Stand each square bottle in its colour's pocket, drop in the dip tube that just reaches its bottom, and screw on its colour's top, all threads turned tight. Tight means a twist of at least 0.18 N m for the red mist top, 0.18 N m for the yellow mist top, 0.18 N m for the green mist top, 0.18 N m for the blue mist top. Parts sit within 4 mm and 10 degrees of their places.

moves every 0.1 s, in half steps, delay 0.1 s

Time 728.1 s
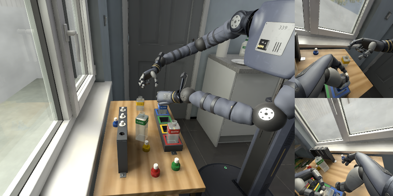C526 R507595487516557420402500480063t515508624i524585626m507586625r490541566l479539559e595542551 L526606468505557582600500493001t515466624i516445626m507455563r490458556l478458551e601572367

hold
L500498500
hold
L500498500
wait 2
Rt500494500i500506500m500506500 Lt501493498i501506498
L500500500500502503500t499500500i500501500
Lt500502500i500499500
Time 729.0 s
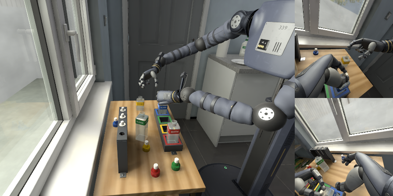C526 R507595487516557420402500480069t515505624i524589626m507589626r490541566l479539559e595542551 L526606468505557582600500493002t515466624i516444626m507455563r490458556l478458551e600571367

Lt500503500i500498500
Lt501503500i500496500
R499502502 L501496496t500507500i499490500m500500502r500501502l500501501
R490514515504504501500 L500474484500498497500i499490500m500503504r500503503l501503503
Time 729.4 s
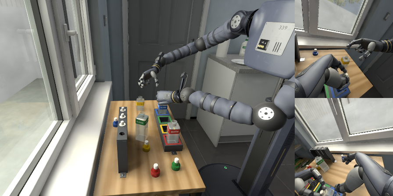C526 R507595487516557420402500480074t515502624i524591626m507591625r490541566l479539559e594542550 L526606468505557582600501493008t515470625i516441626m507455563r490458556l478459551e600571366

R479530530507510501500 L496454466t500503500i499493499m500500505r500501506l501502505
R470542542510514500500 L490450439500498500500m500502505r500500504
R465550549512516501500 L484454416500496500500m500500507r500500503l500500502
R462552552513518503500 L481462407501496498500r500500502l500500502
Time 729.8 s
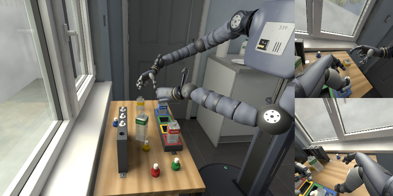C526 R502603495510562422401500488074t515502624i524591626m507591625r490541566l479539559e593546548 L524596458504557582600501495015t515475625i515432625m507457569r490460562l479461556e601570355

R465552551514518501500 L481468404500496500500r500500502e497470419
R472542542512514501500 L479470403500496500500m499499502r500500502l501500502
R479532530507510501500 L479468403500496500500r500500502
R489516517504506501500 L481468404500496500500m500500501r500500502l500500502
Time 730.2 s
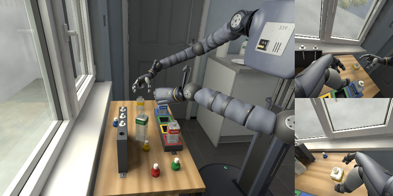C526 R494613505500568427400500499074t515502624i524591626m507591625r490541566l479539559e590550544 L520589437501557582600500498016t515475625i515431625m506456574r490460564l479461558e601563338

L480470408500496500500
L483476424501496498500
L489482446
L494492472500498500500
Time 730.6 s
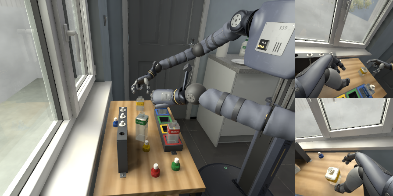C526 R493615506499569428400500501074t515502624i524591626m507591625r490541566l479539559e590551543 L516583418499557582600500502016t515475625i515431625m506457574r490460566l478461560e603556327

R500500500
L500500500
hold
R500502497t500504500i500496500m500496500
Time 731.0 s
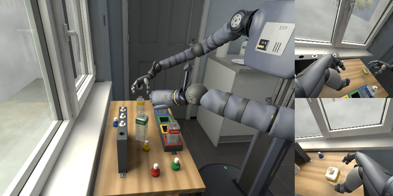C526 R493615506499569428400500501074t515502624i524591626m507591625r490541566l479539559e590551543 L515582416498557582600500502016t515475625i515431625m506457574r490460566l478461560e603556327

R500514484t500505500m500495500
R498530470t500505500i500496500m500495500
R498538458t500505500i500495500m500495500
R497540452t500505500m500495500
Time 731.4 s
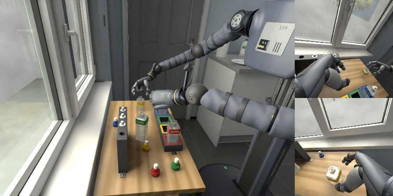C526 R493619502499569428400500501064t515507624i524587626m507586625r490541566l479539559e589555540 L515582416498557582600500502016t515475625i515431625m506457574r490460566l478461560e603556327

R499534456t500504500i500495500m500495500e490518477
R500522464t500504500i500495500m500495500
R500510480t500504500i500495500m500495500
R502504494t500504500i500495500m500495500
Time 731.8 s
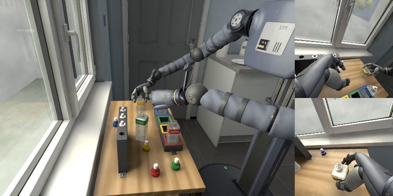C526 R493626493499569428400500501052t515512624i524580626m507580626r490541566l479539559e587558536 L515582416498557582600500502016t515475625i515431625m506457574r490460566l478461560e603555327

Rt500504500i500495500m500495500
Rt500499500i500495500m500499500
Rt500503500i499499500m500499500
Rt501509499i499497499m500496499r500500499l500500499
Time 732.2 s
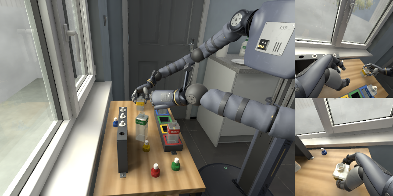C526 R493626493499569428400500501048t515513624i524576626m507576626r490541566l479539559e588558536 L515583416498557582600500502016t515475625i515431625m506457574r490460566l478461560e603555327

R500500500t501516498i499495499m500493498r500500497l500500497
R500494500t501515498i500494499
R501470498t501515498i500492499m499492498r500500497l501501497
R504442495r500500497
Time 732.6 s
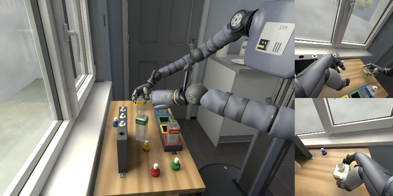C526 R493625493499569428400500501045t515516624i524576625m507576625r490541563l479540556e588556538 L515583416498557582600500502016t515475625i515431625m506457574r490460566l478461560e603555327

R511418483502498501500i499492499l501501498
R518406471502496501500m500492498r500500497l500500498
R526410457502496501500
R532422446502496501500t500515498r500501497l500500498e490418538
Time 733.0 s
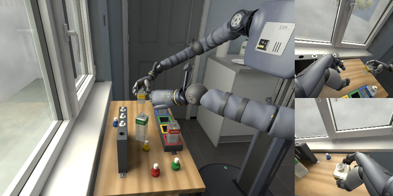C526 R496607488499570429400499500045t515515624i524575625m506575625r490541560l479540554e589541549 L515582416498557582600500502016t515475625i515431625m506457574r490460566l478461560e603555327

R532450446502496501500e487438523
R527476453e487462510
R526490454500498500500r500501498l500501499e485472503
R525490458499498502500e482470501 L500500500
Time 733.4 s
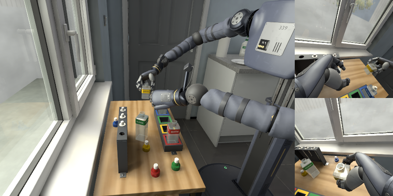C526 R502598477500571430400498498044t514515624i524575625m506575625r490541557l479541552e586530552 L515583416498557582600500502016t515475625i515431625m506457574r490460566l478461560e603556327

R524492460499496502500
R524496463
R523500464
R519500469502500501500
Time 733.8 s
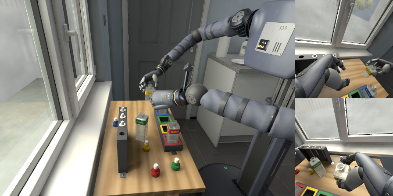C526 R508596469501571430400497495044t514515624i524575625m506575625r490542556l478541551e586531552 L515583416498557582600500502016t515475625i515431625m506457574r490460566l478461560e603556327

R517500468502498501500
R526500457502498501500
R540500432502496501500
R551500415503496502500
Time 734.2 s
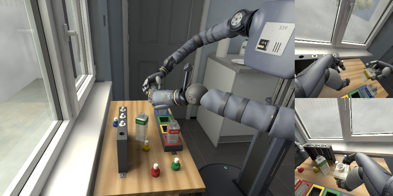C526 R513596460501572431400496494044t514515624i524575625m506575625r490542556l478541551e590541549 L515583416498557582600500502016t515475625i515431625m506457574r490460566l478461560e603556327

R555498411502496504500e520572465
R555502411502496504500e518572458
R553510412502496504500e518574448
R548530423503496502500e519570446
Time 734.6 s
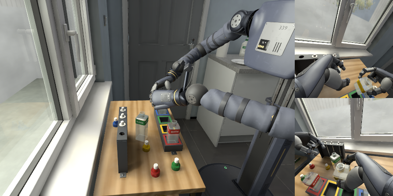C526 R525597440502573432401494491044t514515624i524575625m506575625r490542556l478541551e594557540 L515583416498557582600500502016t515475625i515431625m506457574r490460566l478461560e603556327

R534558443e521558450
R521572466502498501500
R510566485
R504548495
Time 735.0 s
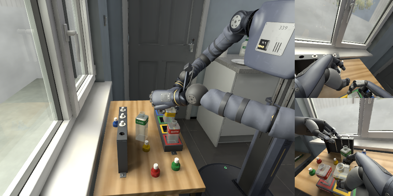C526 R531609429502574433401493489044t514515624i524575625m506575625r490542556l478541551e599568531 L515583416498557582600500502016t515475625i515431625m506457574r490460566l478461560e603556327

R500522500
hold
hold
hold
hold
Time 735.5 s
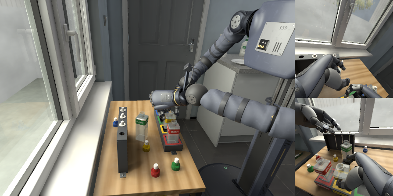C526 R531614429502574433401493489044t514515624i524575625m506575625r490542556l478541551e599569530 L515583416498557582600500502016t515475625i515431625m506457574r490460566l478461560e603556327

R498498499497498500500
R497500498496498499500t502516498r499501500
R497506498
R498512499
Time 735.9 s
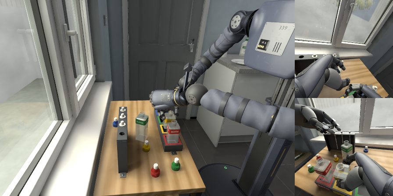C526 R531614429503573432401493488044t515516624i524575625m506575625r490543556l478541551e599568530 L515583416498557582600500502016t515475625i515431625m506457574r490460566l478461560e603556327

R501514498
R504512498
R505508497498500499500
R506506495495500496500
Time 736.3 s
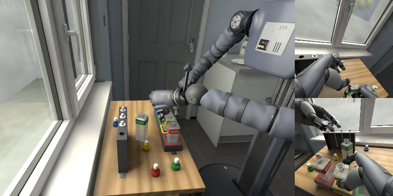C526 R531617428503573431401493488044t515516624i524575625m506575625r490543556l478541551e599569529 L515583416498557582600500502016t515475625i515431625m506457574r490460566l478461560e603556327

R504508498493500492500
R498514503493500489500
R494524505495500491500
R494526505495500494500
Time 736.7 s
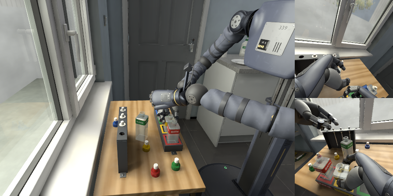C526 R531620428507569428401499488044t515516624i524575625m506575625r490543556l478541551e597568529 L515583416498557582600500502016t515475625i515431625m506457574r490460566l478461560e603556327

R496520505
R498516503
hold
hold
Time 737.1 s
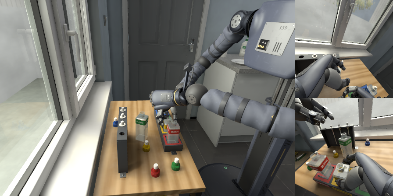C526 R531624429508568427401500488044t515516624i524575625m506575625r490543556l478541551e596568529 L515583416498557582600500502016t515475625i515431625m506457574r490460566l478461560e603556327

R500500500
hold
Rt501511498i500494499m500494499 Lt500505500i500496500
Rt500504500i500498500m500498500 L495502496500490500500
R500500500500502497500t500499500i500501500m500501500 L489504491500478500500i500496500
Rt500498500i500502500m500502500 L485506490500470500500
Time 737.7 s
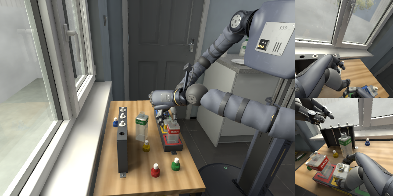C526 R530624429508568427401500489046t515514625i524576626m507576626r490543556l478541551e596568529 L514583415494557582600500508022t515479625i515428625m506457574r490460566l478461560e605559328

Rt500498500i500503500m500503500 L481506488500466500500
Rt500497500i500504500m500504500 L480508487500462500500
R500496503t500493500i500508500m500508500r500499502l500499502 L479508488500462500500
R498476516t500495500r500498506l501498505 L479508488499462502500
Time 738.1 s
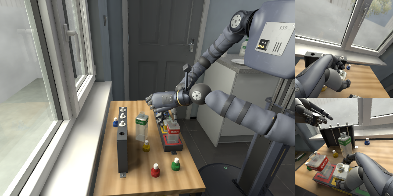C526 R530624429508568427401501489054t515511625i524580626m507580626r490543556l478541551e596568529 L509585413473557577594499533023t515479625i515426625m506457574r490460566l478461560e611570339

R495452532499500502500r500499504l500499503 L480506487499462502500
R492430542498502503500l500500502 L480506487500462500500e515532565
R486420547496508502500r500500502l500500502 L480508490500462500500e510526566
R467428555493518499500 L479510491500462500500
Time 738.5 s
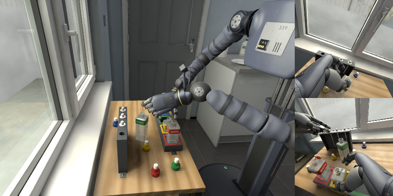C526 R529612436506567426400499491063t515507625i524585626m507585626r490541561l478540555e597560538 L504586409452557567581499559023t515479625i515426625m506457574r490460566l478461560e615578353

R451444563490528500500t500501500r500500502 L477508490500462500500
R444456565487532500500r500500502l501500502 L477508490500462500500e489504550
R444464563487530500500r500500502 L479508491500462500500e482496539
R451472553492526501500r500500502 L479506488497462500500e477492543
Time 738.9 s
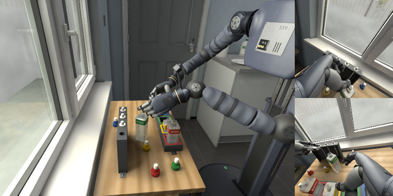C526 R518599450490561421401500512063t515508625i524585626m507586626r490541564l478540558e602558542 L498588406435557550561499579023t515479625i515426625m506457574r490460566l478461560e613579365

R464480540493520502500l500500501 L479508491498464499500e469486534
R483490522r500499501l500499501 L476506492500464500500e458478521
L476506492500462500500e451470520
R498500499500502500500 L477508490500462500500e450466525
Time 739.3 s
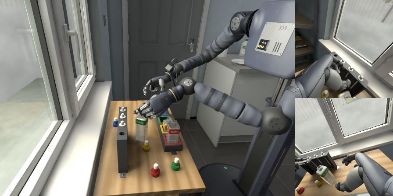C526 R511595457481557420403499523063t515508625i524585626m507586626r490541565l478539560e604559542 L493590403424557530536500593023t515479625i515426625m506457574r490460566l478461560e604575371

L477508490500466500500e452466529
L481506492500472500500e458468525
L487502495500478500500e465472519
L494502498500488500500e480482510
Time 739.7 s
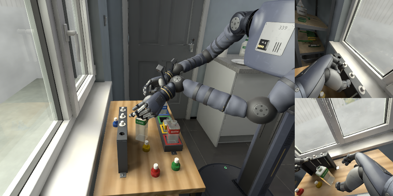C526 R511596457480557420403500524063t515508625i524585626m507586626r490540566l478539560e605560542 L488591401418557511513500599023t515479625i515426625m506457574r490460566l478461560e595568376

R501498498 L498500499
L501500498
hold
hold
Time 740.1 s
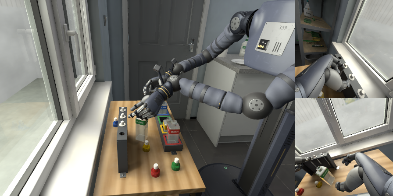C526 R511595457480557420403500524063t515508625i524585626m507586626r490540566l478539560e605560542 L487591400418557508510500600023t515479625i515426625m506457574r490460566l478461560e595567376

hold
L500502500
hold
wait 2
L482508504t500493500i500504500e482484504
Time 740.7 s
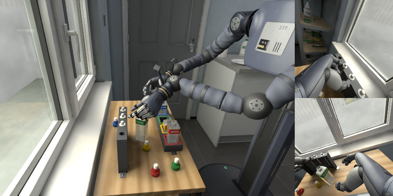C526 R511595457480557420403500524063t515508625i524585626m507586626r490540566l478539560e605560542 L487591400418557508510500600023t515479625i515426625m506457574r490460566l478461560e595567377

L465514506e465466509
L461514505t500494500i500504500e462460513
L466512504t500495500i500504500e469464514
L482506501t500495500i500504500
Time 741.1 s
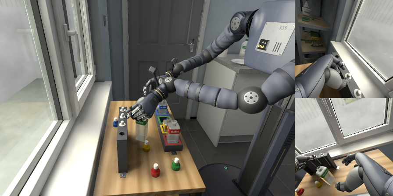C526 R511595457480557420403500524063t515508625i524585626m507586626r490540566l478539560e605560542 L480594401418557508510500600014t515472625i515430625m506457574r490460566l478461560e587559379

Lt500496500i500505500
Lt500495500i500505500
Lt500495500i500505500
Lt500495500i500505500
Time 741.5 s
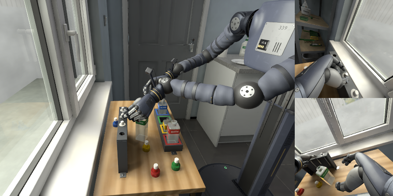C526 R511595457480557420403500524063t515508625i524585626m507586626r490540566l478539560e605560542 L479595401418557508510500600005t515467625i515436625m506457574r490460566l478461560e587558380

Lt500500499i501505500
Li501505500
Lt500498499i500501499
Lt500491498i500504498m500500499r500500499l501500499
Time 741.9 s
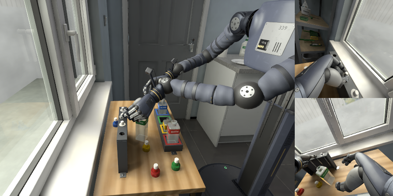C526 R511595457480557420403500524063t515508625i524585626m507586626r490540566l478539560e605560542 L479595401418557508510500600002t515466624i516441626m506457574r490460566l478461560e587558380

Lt501487497i501507497m500500497r500500497l501500497
Lt501490498i501507498
L500496500m500500497r500500497l501500497
L498472499i501507498m500500497r500500497e491490483
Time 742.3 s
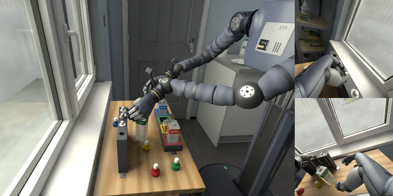C526 R511595457480557420403500524063t515508625i524585626m507586626r490540566l478539560e605560542 L479595402418557508510500600000t515463624i516441625m507456572r490460563l479461557e587558380

L498444499m500500497r500500497l501499498e479476466
L500428500t501491497i501509497m500500497r500500497l500500498e475468460
L501424498m500500497l500500498e474462462
L502432501t502490497i502510497m500500497r500499497l500500498e476462469
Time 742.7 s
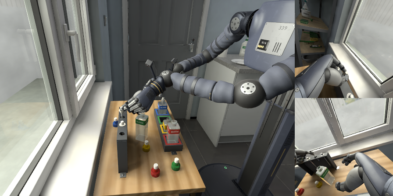C526 R511595457480557420403500524063t515508625i524585626m507586626r490540566l478539560e605560542 L479582401418557508510500600000t515463624i516441625m507456568r490460560l479461554e581552372

L502442501t502490496m500500497l500499498e478464476
L500438500m500500497e476458476
L506434502r499499499l500499499e474448472
L538460517500504500500m500499498l500499499e484460462
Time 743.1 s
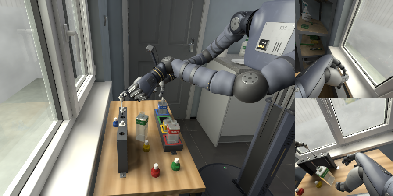C526 R511596457480557420403500524063t515508625i524585626m507586626r490540566l478539560e605560542 L479568402418557508510500600000t515463624i516441625m507456564r490459557l479460552e576542366

L571496533501506498500e499488466
L588524541500506497500r500499499l500499499e516526482
L591536543500506500500e532558497
L591540546500508500500e547580509
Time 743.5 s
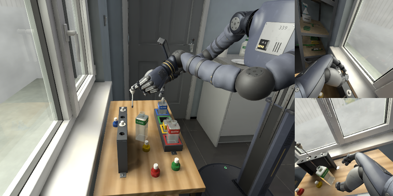C526 R511595457480557420403500524063t515508625i524585626m507586626r490540566l478539560e605560542 L495568409419558511514500599000t515463624i516441625m507455563r490458556l478459551e579547361

L591540546500508500500e552580515
L592540544500506500500e548566517
L591538543500506500500e543552516
L590538545500506500500e543548516
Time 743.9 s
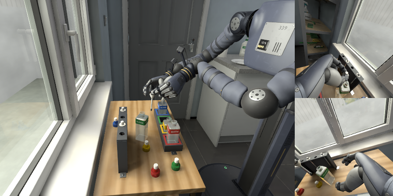C526 R511595457480557420403500524063t515508625i524585626m507586626r490540566l478539560e605560542 L515577419420558516519500598000t515463624i516441625m507455563r490458556l478458551e590561364

L585540541500506500500t503490497r500499500
L562544531500504500500e542538515
L535542517500502500500e540534514
L515528507500502500500e525522507
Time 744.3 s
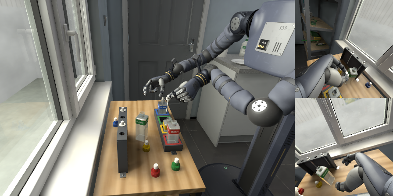C526 R511595457480557420403500524063t515508625i524585626m507586626r490540566l478539560e605560542 L531586427420558519523500597000t516463624i516441625m507455563r490457556l478458551e599570368

hold
R500500500
hold
hold
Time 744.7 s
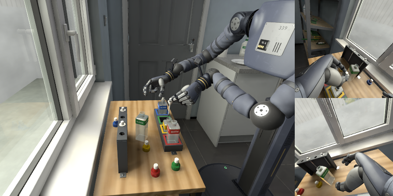C526 R511595457480557420403500524063t515508625i524585626m507586626r490540566l478539560e605560542 L532588427421558520524500597000t516463624i516441625m507455563r490457556l478458551e600571368

hold
L504512498
L508530496
L504550498e532522505
L500564500e537526511
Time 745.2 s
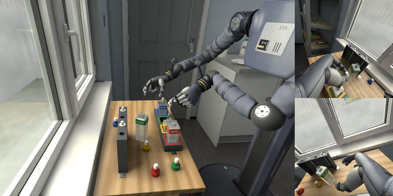C526 R511595457480557420403500524063t515508625i524585626m507586626r490540566l478539560e605560542 L533593427421558520524500597000t516463624i516441625m507455563r490457556l478458551e603574368

L499570502e529518512
L497566500e517510511
L497554500e511506509
L498538499e507504508
